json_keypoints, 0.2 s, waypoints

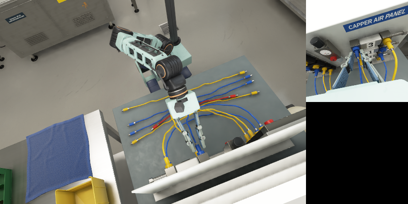R 671 -173 260, 77 -11 -63, -14 -99 1, 24. Camera 803 -270 934, -47 5 -88, 45 87 -19
{"arm": {"points": [579.2, -159.8, 336.3, 674.3, -151.2, 260.3, 668.2, -195.0, 260.6]}}

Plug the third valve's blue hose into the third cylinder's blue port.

{"arm": {"points": [577.6, -159.9, 337.9, 672.5, -149.6, 261.5, 666.1, -196.1, 261.6]}}
